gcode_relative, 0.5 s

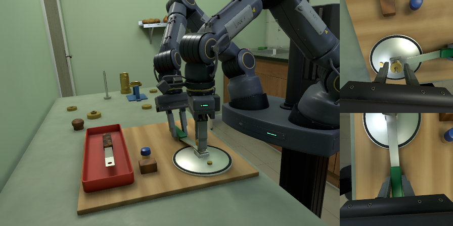R 487 -50 29, 8 33 -94, 97 -25 0, 25. L 529 106 68, 0 0 -100, -51 -86 0, 37. Base. Camera 907 566 332, -51 -80 -30, -83 55 -6

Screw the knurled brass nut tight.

T1 G91 G1 X0.0 Y0.0 Z0.0 A0.0 B0.0 C0.0 S0.0
T2 G91 G1 X-0.2 Y-0.1 Z-0.1 A0.1 B0.1 C13.0 S0.0
